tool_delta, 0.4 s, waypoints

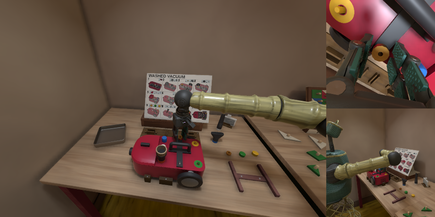R 93 467 470, 0 100 0, -97 0 -26, 37. Base. Camera 625, 0 52 85, 100 0 0

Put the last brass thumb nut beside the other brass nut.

R500500500500500594500 B501500500
